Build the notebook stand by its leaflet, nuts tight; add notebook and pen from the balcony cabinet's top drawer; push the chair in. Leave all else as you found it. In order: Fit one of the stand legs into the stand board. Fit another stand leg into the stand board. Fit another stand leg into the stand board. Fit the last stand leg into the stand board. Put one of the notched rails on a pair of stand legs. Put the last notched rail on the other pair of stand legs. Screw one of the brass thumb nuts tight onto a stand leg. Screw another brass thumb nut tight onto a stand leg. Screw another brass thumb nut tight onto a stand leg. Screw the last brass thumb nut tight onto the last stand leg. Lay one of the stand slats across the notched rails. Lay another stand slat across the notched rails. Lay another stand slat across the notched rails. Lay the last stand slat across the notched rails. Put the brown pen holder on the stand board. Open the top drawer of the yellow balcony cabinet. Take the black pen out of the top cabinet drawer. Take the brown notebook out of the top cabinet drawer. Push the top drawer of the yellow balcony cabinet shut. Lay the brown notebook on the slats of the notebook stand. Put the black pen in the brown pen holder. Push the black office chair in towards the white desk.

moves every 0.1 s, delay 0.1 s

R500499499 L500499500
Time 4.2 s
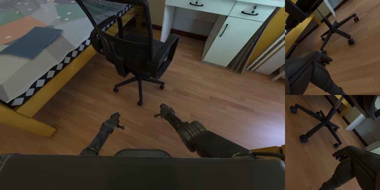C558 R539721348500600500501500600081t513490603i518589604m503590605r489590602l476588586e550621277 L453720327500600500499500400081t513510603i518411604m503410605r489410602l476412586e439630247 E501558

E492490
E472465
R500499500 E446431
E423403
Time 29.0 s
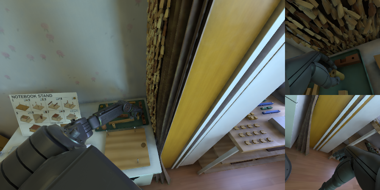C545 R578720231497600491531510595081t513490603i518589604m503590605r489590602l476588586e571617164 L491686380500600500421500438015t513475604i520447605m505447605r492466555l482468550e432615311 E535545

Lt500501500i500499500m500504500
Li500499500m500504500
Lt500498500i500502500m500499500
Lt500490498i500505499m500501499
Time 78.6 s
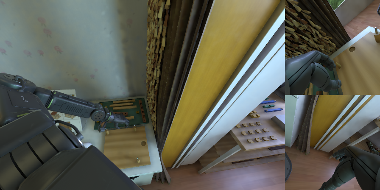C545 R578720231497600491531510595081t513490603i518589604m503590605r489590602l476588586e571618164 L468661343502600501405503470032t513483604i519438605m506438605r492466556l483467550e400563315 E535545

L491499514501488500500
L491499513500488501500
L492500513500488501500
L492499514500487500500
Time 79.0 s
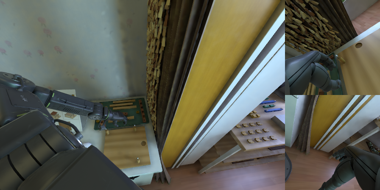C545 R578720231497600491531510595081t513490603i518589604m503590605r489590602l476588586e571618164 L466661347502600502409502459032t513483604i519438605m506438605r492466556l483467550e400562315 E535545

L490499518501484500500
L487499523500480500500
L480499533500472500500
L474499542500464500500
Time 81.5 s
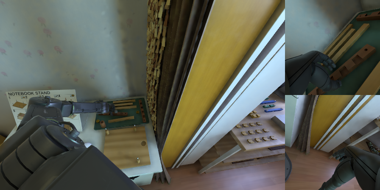C545 R578720230497600491531510595081t513490603i518589604m503590605r489590602l476588586e571617164 L442684385500600500499500400032t513483604i519438605m506438605r492466556l483467550e410589316 E535545

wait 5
L500499500
hold
hold
hold
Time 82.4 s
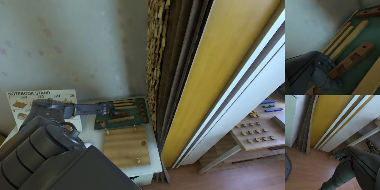C545 R578720230497600491531510595081t513490603i518589604m503590605r489590602l476588586e571618164 L442686385500600500499500400032t513483604i519438605m506438605r492466556l483467550e411591316 E535545

Lt501494500i498503500m498504500
Lt501493501i499503501m498503501
Lt501493501m498503501
Lt500495500i500503500m499504500
L500499499t500495499i500503500m499504500
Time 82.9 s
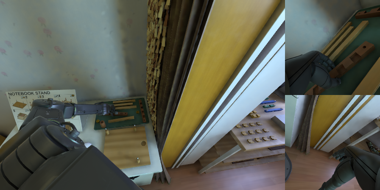C545 R578720230497600491531510595081t513490603i518589604m503590605r489590602l476588586e571618164 L442686385500600500499500400024t513477605i518441606m504441606r492466556l483467550e411591316 E535545

Lt500496499i499504500m499504500
Lt500495499m499504500
Lt501493498i499503500
Lt501492498i500503500
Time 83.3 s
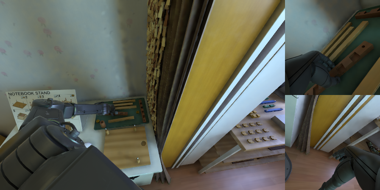C545 R578720230497600491531510595081t513490603i518589604m503590605r489590602l476588586e571618164 L442686385500600500499500400019t513475605i518443606m502443607r492466556l483467550e411591316 E535545

Lt501491498i500504500m500504499
Lt500491498
Lt500490498
hold
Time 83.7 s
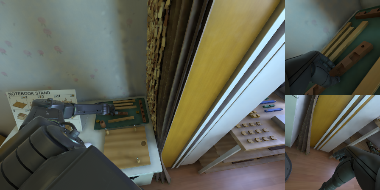C545 R578720231497600491531510595081t513490603i518589604m503590605r489590602l476588586e571618164 L442686385500600500499500400018t513474605i518443607m502443607r492466556l483467550e411590316 E535545

hold
L500488499
L500475500
L500462500
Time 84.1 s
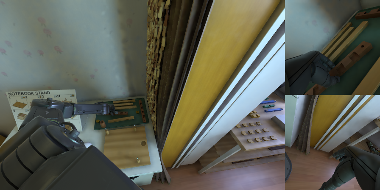C545 R578720230497600491531510595081t513490603i518589604m503590605r489590602l476588586e571618164 L442684385500600500499500400018t513473605i518443607m502443607r492466556l483467550e411590316 E535545

L500455499
L501452498
L503452496500502500500
L512458484500510500500
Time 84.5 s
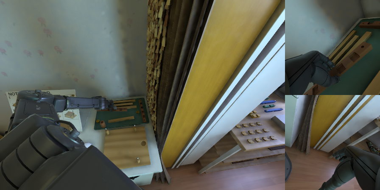C545 R578720230497600491531510595081t513490603i518589604m503590605r489590602l476588586e571618164 L442671385500600500499500400018t513473605i518443607m502443607r492466556l483467550e406580317 E535545

L523466470500520500500
L535479455500530500500
L543490445499537500500
L548498438499541500500
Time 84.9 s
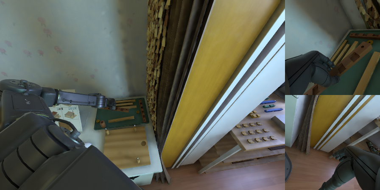C545 R578720230497600491531510595081t513490603i518589604m503590605r489590602l476588586e571618164 L449661377499600501478501402018t513473605i518443607m502443607r492466556l483467550e402569316 E535545

L550501436499542499500
L550502435499543499500
L551503435499544499500
L551503435499544499500
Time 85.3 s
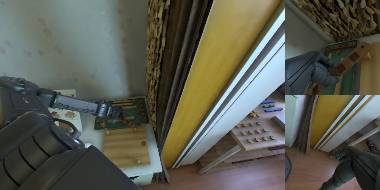C545 R578720231497600491531510595081t513490603i518589604m503590605r489590602l476588586e571618164 L464661358499600501438500421018t513473605i518443607m502443607r492466556l483467550e401566315 E535545

L550503435499544499500
L549502437499542499500
L547502441500540499500
L541502449500535499500e513521508
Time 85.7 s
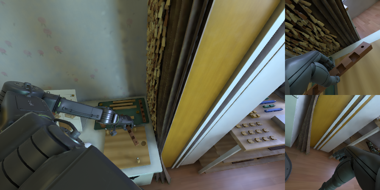C545 R578720231497600491531510595081t513490603i518589604m503590605r489590602l476588586e571618164 L480662338499600500410500457018t513473605i518443607m502443607r492466556l483467550e402571316 E535545

L532501460500528499500
L521500474499518499500
L511500485
hold
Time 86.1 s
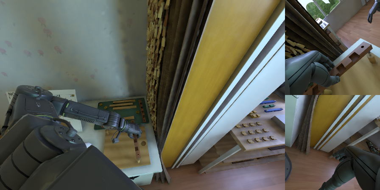C545 R578720231497600491531510595081t513490603i518589604m503590605r489590602l476588586e570618164 L489663327500600500401500484018t513473605i518443607m502443607r492466556l483467550e405576318 E535545

L501500497500501500500
hold
hold
hold
L500500499499502498500
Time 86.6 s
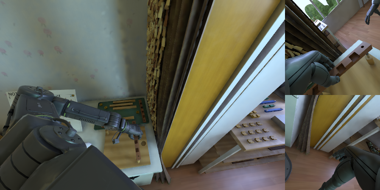C545 R578720231497600491531510595081t513490603i518589604m503590605r489590602l476588586e571618164 L490663326500600500401500486018t513473605i518443607m502443607r492466556l483467550e406577318 E535545

L499500499498503496500
L498500500498504494500
L497500501498503494500
L498500501499502495500
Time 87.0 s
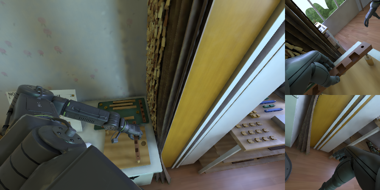C545 R578720231497600491531510595081t513490603i518589604m503590605r489590602l476588586e570618164 L490663326504600498401504489018t513473605i518443607m502443607r492466556l483467550e406576318 E535545

hold
hold
hold
hold
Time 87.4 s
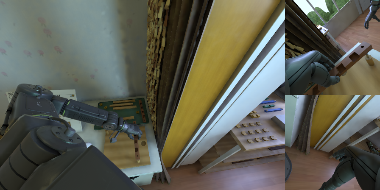C545 R578720231497600491531510595081t513490603i518589604m503590605r489590602l476588586e571618164 L489663326508600497401507490018t513473605i518443607m502443607r492466556l483467550e405576318 E535545

L499501498
L499503498
L499506498
L500507499
L500507499
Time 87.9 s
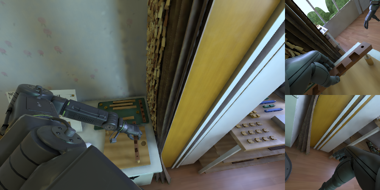C545 R578720231497600491531510595081t513490603i518589604m503590605r489590602l476588586e571618164 L489664326507600497401507490018t513473605i518443607m502443607r492466556l483467550e406576318 E535545

L500507499
hold
hold
hold
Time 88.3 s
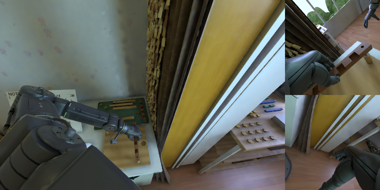C545 R578720231497600491531510595081t513490603i518589604m503590605r489590602l476588586e570618164 L489667326508600497401507490018t513473605i518443607m502443607r492466556l483467550e406578318 E535545

hold
L500504500
L500508500
L500511499
L500512499
